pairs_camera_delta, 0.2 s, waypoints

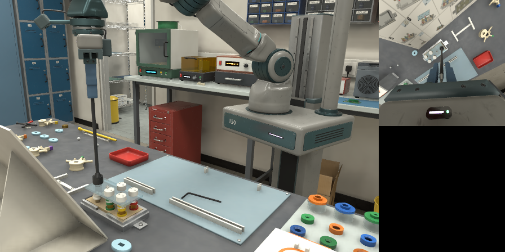R -215 -76 676, -2 96 27, -34 -26 91, 17. Camera 385, 2 -96 -27

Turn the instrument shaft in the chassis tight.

position x=+0 y=+1 z=+0 rotation rx=+0.7 ry=-26.1 rz=-6.9
